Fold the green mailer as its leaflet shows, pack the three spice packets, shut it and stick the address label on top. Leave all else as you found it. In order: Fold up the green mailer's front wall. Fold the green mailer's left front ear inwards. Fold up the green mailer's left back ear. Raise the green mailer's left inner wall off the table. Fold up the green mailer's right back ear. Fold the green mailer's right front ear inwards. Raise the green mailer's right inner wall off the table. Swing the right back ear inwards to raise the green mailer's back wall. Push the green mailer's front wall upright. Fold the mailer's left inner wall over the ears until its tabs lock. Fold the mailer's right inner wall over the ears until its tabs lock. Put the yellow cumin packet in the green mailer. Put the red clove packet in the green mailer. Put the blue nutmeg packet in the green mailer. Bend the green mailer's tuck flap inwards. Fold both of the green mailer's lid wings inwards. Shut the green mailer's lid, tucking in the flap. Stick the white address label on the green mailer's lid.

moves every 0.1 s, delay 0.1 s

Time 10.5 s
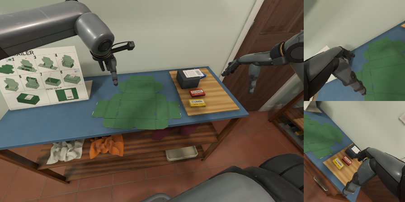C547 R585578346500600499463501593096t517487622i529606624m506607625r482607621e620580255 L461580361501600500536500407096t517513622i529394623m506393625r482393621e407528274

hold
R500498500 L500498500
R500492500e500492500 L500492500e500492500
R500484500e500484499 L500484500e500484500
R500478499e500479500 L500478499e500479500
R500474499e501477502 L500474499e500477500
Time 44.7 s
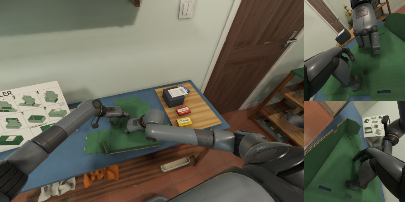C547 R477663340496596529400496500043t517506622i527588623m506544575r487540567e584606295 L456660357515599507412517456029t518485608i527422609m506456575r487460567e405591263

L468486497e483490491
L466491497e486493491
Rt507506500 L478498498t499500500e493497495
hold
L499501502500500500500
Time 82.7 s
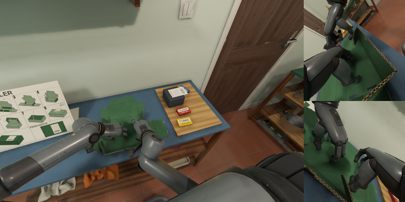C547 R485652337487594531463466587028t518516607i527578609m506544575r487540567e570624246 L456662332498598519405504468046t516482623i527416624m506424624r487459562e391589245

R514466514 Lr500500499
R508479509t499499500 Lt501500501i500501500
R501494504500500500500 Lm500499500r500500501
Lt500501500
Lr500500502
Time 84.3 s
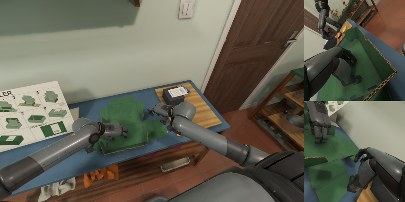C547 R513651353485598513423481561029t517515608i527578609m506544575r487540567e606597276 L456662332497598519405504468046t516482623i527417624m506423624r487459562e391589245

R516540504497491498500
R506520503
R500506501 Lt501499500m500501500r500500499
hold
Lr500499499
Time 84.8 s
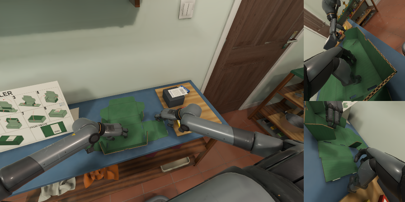C547 R519663354487599509417484553029t517515608i527578609m506544575r487540567e607594280 L456662332497598519405504468046t516482623i527416624m506423624r487460563e391589245

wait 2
R499502501
Lm500499500
R499501501
Lt500500501
hold
R498502501499497500500 Lt501499501m500501500
R495506500499486499500
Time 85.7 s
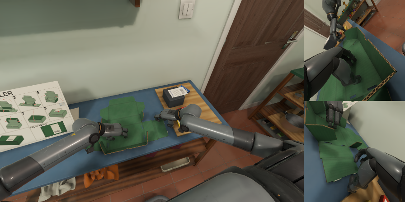C547 R519663354486599508416484552029t517515608i527578609m506544575r487540567e607593280 L456662332497598519405504468046t516482623i527416624m506423624r487459562e391589245

R493510500499475498500e497471540
R495511502499480498500e494481531
R497511502500491499500 Lt501500500m500499500
R499508500 Lt500501500r500500501
hold
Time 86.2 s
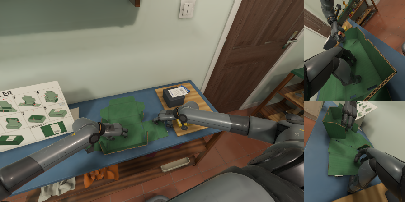C547 R517667353487599505405486528029t517515608i527578609m506544575r487540567e606586292 L456662332497598519405504468046t516482623i527416624m506423624r487459562e391589245

R500504501499500500500 Lr500501502
Lt501500500
Lt501499501m500501500r500501500
Lt501498501r500500499
R498503501 Lr500499498
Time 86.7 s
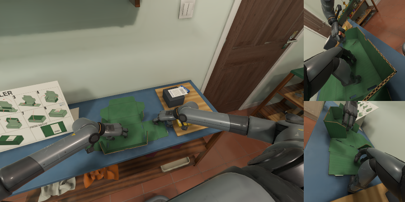C547 R517668353487599504405487528029t517516608i527578609m506544575r487540567e606586292 L456662332497598519405504468046t516482623i527416624m506423624r487460563e391589245

R496502500 Lr500499498
R494502500t501499501 Lt501500500
R493502500500500501500 Lm500499500
R495499501500500503500 Lt501501500r500500501
R497494501501500505500
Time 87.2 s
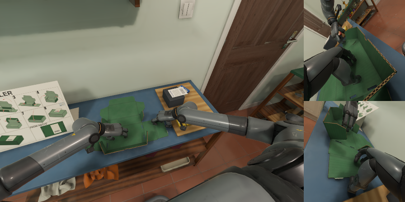C547 R515667352486599504405485528030t517514609i527578609m506544575r487540567e605586292 L456662332497598519405504468046t516482623i527417624m506423624r487459562e390589245

R497487500503500510500 Lr500501502
R497480500504500514500t501501499 Lt501499500
R494474500503500512500t501502499 Lt501498500m500501500r500501500
R490470499502500507500 Li500501500r500499499
R485470498t501502499 Lt501497501r500499498
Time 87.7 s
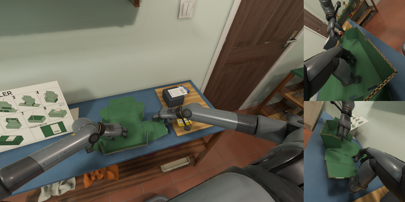C547 R513656352469595510409468527030t517514608i527578609m506544575r487540567e610581289 L456662332498598519405504468046t516483623i527417624m506423624r487460563e390589245

R480472498499501499500
R477475498498501496500t502502499 Lt501498501
R477478498498500494500 Lt501499500i500501500
R495489502498500495500 Lt501500500m500499500
R520503507498500497500 Lt501501500i500500501r500500501
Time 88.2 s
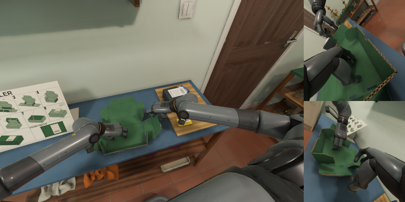C547 R506644350476597507407475527028t518516607i527578609m506544575r487540567e609578292 L456662332497598519405503468046t516482623i527416624m506424624r487459562e391589245

R531521509
R527535508501500502500t499499500 Lr500501502
R515544505502500505500 Lt501500501
R504546502502500508500 Lt501499500i500501500m500501500
R499532501502500506500 Lt501498500r500499499
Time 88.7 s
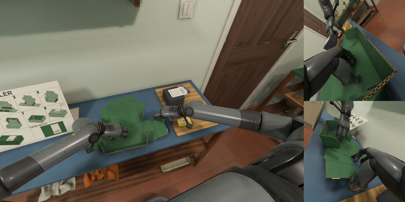C547 R516661352469595509409468527028t518516608i527578609m506544575r487540567e609583289 L456662332498598519405504468046t516482623i527417625m506423624r487460564e390589245

Lr500499498
R499502502500500500500
Lt501499501
Lt501500501i500501500m500499500
R498503501500500501500 Lr500500501
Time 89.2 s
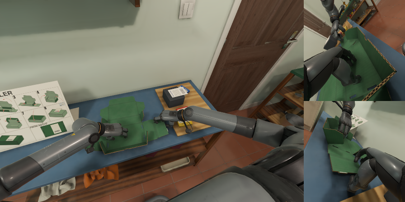C547 R516664352467594510410466527029t518516608i527578609m506544575r487540567e608586287 L456662332497598519405504468045t516482623i527416625m506424624r487459562e391589245

R496505501 Lt501501500
R492504500500500501500 Lr500501502
R487501499
R486496498500497499500 Lt501499501
R487490497499493498500 Lt501497501m500501500r500500499
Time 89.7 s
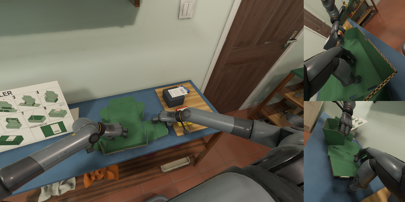C547 R512664351466594510410465525029t518516608i527578609m506544575r487540567e607588288 L456662332497598519405504468046t516483623i527417624m506423624r487460564e391589245

R487482497498491495500 Li500501501r500499498
R485478497498491491500
R480475496498491489500 Lt501499500i500501500
R477476495498491488500 Lt501500500m500499500
R474478495498494491500t500499500
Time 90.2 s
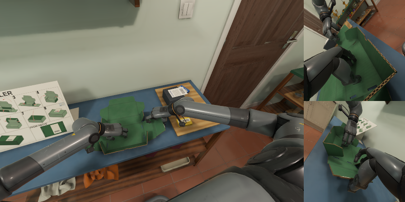C547 R503652348481598502402480510029t517515608i527578609m506544575r487540567e604581298 L456662332497598519405504468046t516482623i527417624m506424624r487459562e390589245

R472481495499498494500 Lt501501500i500500501r500500501
R469485495 Lr500501502
R468488494500500499500
R469493494 Lt501499500
R470497495 Lt501497501i500501500m500501500r500500499
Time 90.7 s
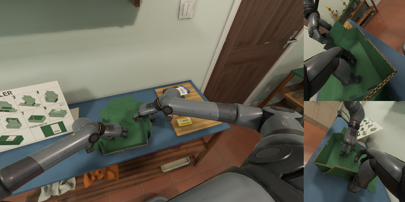C547 R488644344486599501401486508030t517514608i527578609m506544575r487541567e596585304 L456662332498598519405505468046t516482623i527417625m506423624r487460564e391589245

R473500496t500501500 Lm500502500r500499498
R479502497r500499499 Lt501497500
R497498502499500502500r500499499 Lr500499498
R519490507500500504500t501502499 Lt501499500i500501500m500499500
R532481510t501503499 Lt501500500
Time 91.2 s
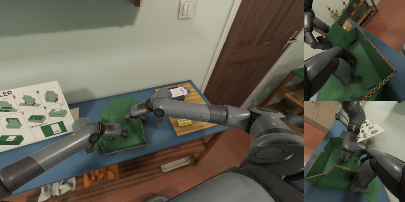C547 R484642343484599501402484507030t517514609i527578609m506544575r487540567e595586305 L456662332498598519405504468045t516482623i527416625m506424624r487458561e391589245

R534473510e526466494 Lt501501501i500501500m500498500r500501501
R512474505e512477501 Lr500501502
R484478499
R478487498t500499500 Lr500500502
R489496500
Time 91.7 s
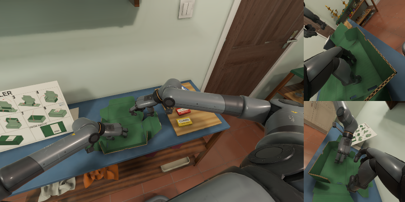C547 R487629344483599502402483508028t517516608i527578609m506544575r487540567e599578306 L456662332497598519405504468046t516482623i527417625m506422624r487459563e391589245

hold
R501501502 Lt501500500
R500502501 Lr500500499
R498509489503498498500
R497519473508496496500
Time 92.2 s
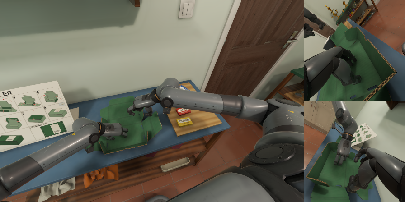C547 R486630342484599503401484506029t517515608i527578609m506544575r487540567e599579305 L456662332497598519405504468046t516482623i527417624m506422624r487459563e390589245

R498525463511495495500
R498525461511494495500
R498525462511494495500
R498526462511494495500
R498527463511494495500 Lm500501500
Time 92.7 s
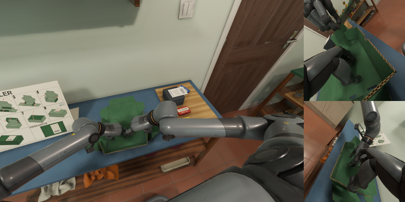C547 R486643321491597522400493493029t517515608i527578609m506544575r487540567e601589296 L456662332497598519405504468046t516482623i527416624m506422624r487459563e390589245

R498528466510494495500
R498534477508496496500
R498539490504498497500
R497529504501499499500 Lt501500500
R496513515500499500500 Lm500499500
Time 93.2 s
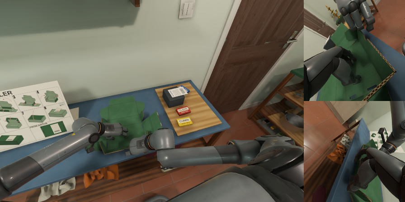C547 R485659311495594533401500487029t517515608i527578609m506544575r487540567e598600288 L456662332497598519405504468046t516482623i527417624m506423624r487459563e390589245

R496502520
R497502521 Lt501501501r500500501
R497503521 Lt501500501
R497503519m500501501 Lt501499501m500501500
R498504518 Lr500500499
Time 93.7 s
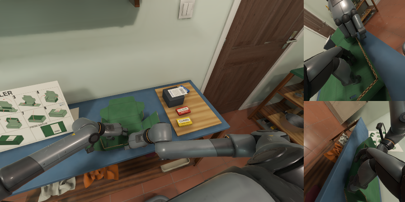C547 R483657319493594534401498485029t517515608i527578609m506543574r487540567e595598293 L456662333497598520405504468046t516482623i527417625m506423624r487459563e390589245

R498503518 Lt501499500
R499504514m500501501
Rm500501501 Lt501500500m500499500
R500504505 Lt501501500
Rt498500500 Lr500500501
R500504504
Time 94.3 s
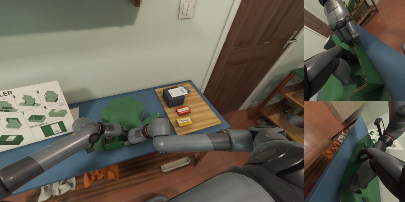C547 R482657323494594534401499486029t519515608i527578609m506544575r487540567e594598295 L456662332498598520405504468046t516482623i527417624m506423624r487459562e390589245

R503500490 Lt501499501m500501500
R507493473t497500500 Lt501498501i500501500r500500499
R507478476499500499500t499500500
R505465494497500499500 Lr500499498
R502473520493499498500t501500500m500499499 Lt501500500
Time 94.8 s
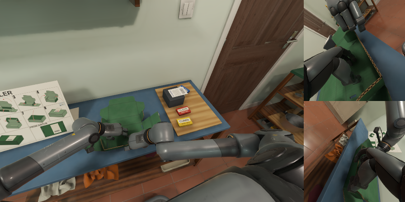C547 R485648315495595532401499486029t516515608i527578609m506544576r487540567e598595294 L456662332497598519405503468045t516482623i527416624m506423624r487459562e390589245

R500490542489499498500 Li500501500
R500500555487499498500 Lt501501500m500499500r500501501
R500502557487500498500 Lr500501502
R499502556487500498500 Li500500501
R499503554487499499500
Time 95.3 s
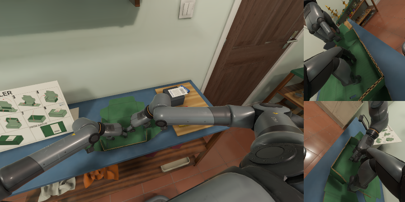C547 R486647339499599511401501485029t517515608i527578609m506544575r487540567e591582310 L456662332497598519405504468046t516482623i527417624m506423624r487459563e390589245

R499503554487499499500 Lt501499501i500501501m500501500
R499503553487499498500 Lt501498500i500501500r500500499
R500504554488499498500
R500504552488500498500
R499504535492500499500 Lt501499500i500501500
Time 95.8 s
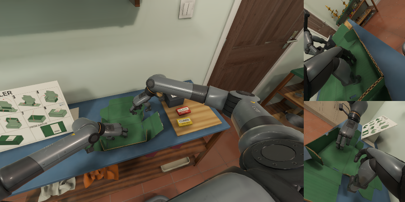C547 R486648367502599488402499483029t517515608i527578609m506544575r487540567e571582321 L456662332498598519405504468046t516482623i527417624m506423624r487459562e390589245

R499502515497500499500 Lt501500501
R501502504 Lm500499500
R502502502 Li500501500r500500501
R501504502t500502500i500498500 Lt501501500
R500516500t500507500i499493500
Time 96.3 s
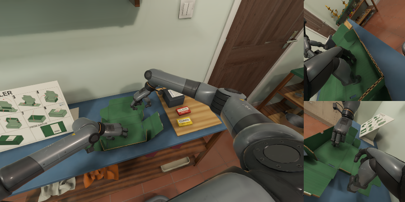C547 R486648370502599486402500482028t517516608i527577609m506544575r487540567e567582322 L456662332497598519405503468046t516482623i527417624m506423624r487459563e390589245

R501531498i500497500 Lr500500501
R502533497t500507499i499493498m500500499r500500499 Lt501498501m500501500
R501524498t500501500i500497500m500500501r500501500 Lt501497501i500502501r500500499
R499513500t500501500i500496500 Lr500499498
R499506501i500497501m500500501r500500501 Lt501498500r500500497
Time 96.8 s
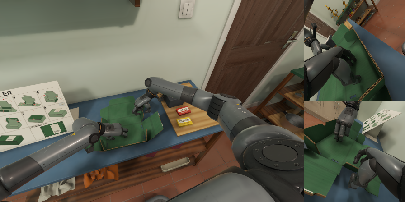C547 R487660369502599486402500483018t517523608i526570609m506543575r487541566e565587320 L456662332497598519405504468045t516482623i527417625m506423624r487459562e390589245

Rt500502500 Lt501499500i500501500r500500498
Rt500502499i500497499m500500499 Lt501500500m500499500r500500499
Rt500500499i500499500 Lr500500501
Rt500504500i500495500 Lt501501500i500500501r500500502
hold
